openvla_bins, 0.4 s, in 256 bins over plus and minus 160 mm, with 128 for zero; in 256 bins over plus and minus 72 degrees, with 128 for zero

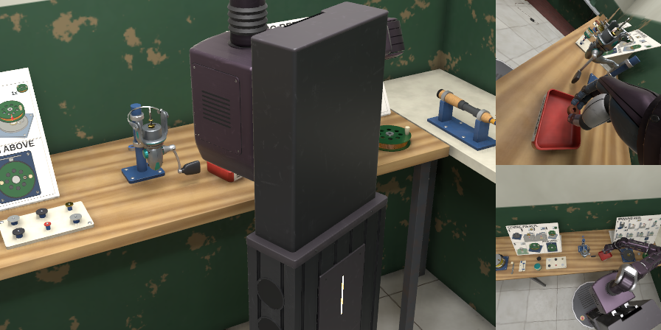R -34 -53 1751, 2 88 48, -93 19 -30, 15, tips 12 25 104, 20 52 105, 6 52 106, -8 36 47, -18 35 43. Base. Camera 1620, -2 -88 -48

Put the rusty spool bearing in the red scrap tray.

132 159 141 128 128 128 0 128 128 128 128 128 128 128 128 128 128 128 128 128 128 128 128 128 128
